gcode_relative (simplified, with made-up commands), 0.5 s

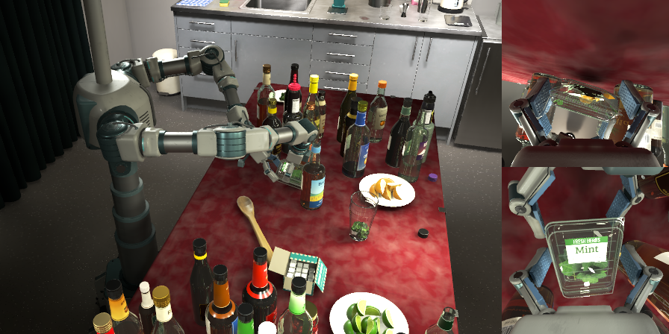R 604 -114 952, -13 31 -94, 47 86 22, 96. L 572 -99 931, 58 -39 -71, 42 90 -15, 94. Camera 215 -1507 1963, 14 81 -57, 98 -17 0

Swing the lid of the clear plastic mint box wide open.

T1 G91 G1 X-0.2 Y-0.1 Z-0.5 A0.0 B0.2 C0.0 S56.0
T2 G91 G1 X0.0 Y0.0 Z0.0 A0.0 B0.0 C0.0 S85.5
